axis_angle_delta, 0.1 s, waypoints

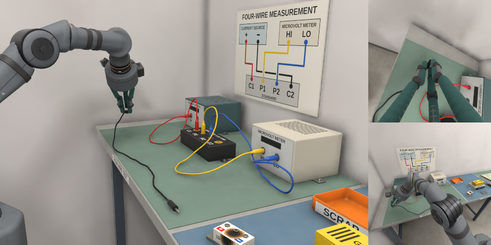R 706 159 94, 50 37 -78, 67 39 62, 14. Base. Camera -175 -633 333, 82 51 -24, 53 -85 0

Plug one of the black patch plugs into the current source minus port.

position: 1.6 -2.5 1.0; rotation: -0.23 0.16 -0.96 10.7; gripper: 0.0
base: 0.0 0.0 0.0
